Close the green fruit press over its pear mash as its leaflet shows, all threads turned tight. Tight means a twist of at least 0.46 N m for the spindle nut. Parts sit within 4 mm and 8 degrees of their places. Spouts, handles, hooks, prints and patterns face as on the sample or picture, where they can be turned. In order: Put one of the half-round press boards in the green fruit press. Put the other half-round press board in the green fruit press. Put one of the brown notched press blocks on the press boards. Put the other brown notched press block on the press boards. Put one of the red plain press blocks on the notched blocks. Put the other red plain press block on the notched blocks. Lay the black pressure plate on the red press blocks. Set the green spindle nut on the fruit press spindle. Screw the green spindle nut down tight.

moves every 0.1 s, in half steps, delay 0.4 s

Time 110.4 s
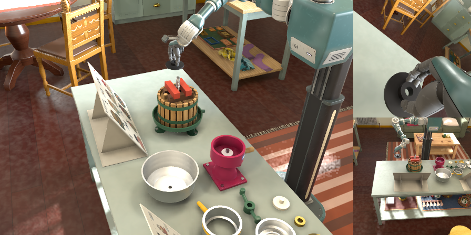C537 R501690621499600501460499592031t515520624i524567626m506567625r490543556l478541551e574613656

R511440400498492500500e415480415
R511440400498492500500
R511450398500492500500
R513464394500492498500
R513488396500492498500
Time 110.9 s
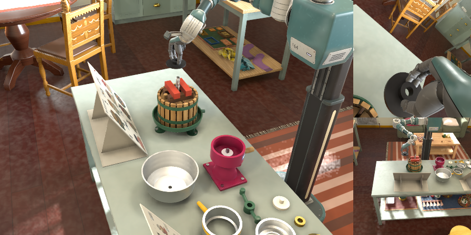C537 R502675596499600501454499589031t515520624i524567626m506567625r490543556l478541551e562610648

R511506406500492500500e435494393
R509520438e451498411
R506520468
R508514492
R506506500
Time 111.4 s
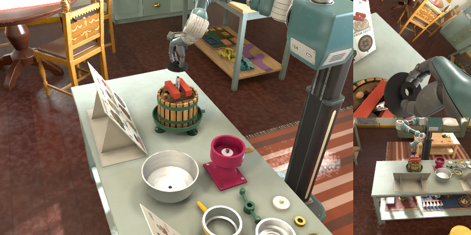C537 R504667570500600501448499585031t515520624i524567626m506567625r490543556l478541551e548605631

hold
hold
hold
R506500500498500498500
R506504500
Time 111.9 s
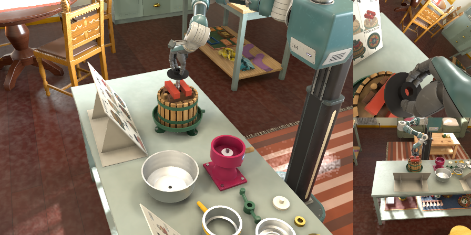C537 R504671564499600501447499584031t515520624i524567626m506567625r490543556l478541551e543605623

R506508502498500498500
R506510502498500500500
R504510500
R504510498
R504510498
R506510500
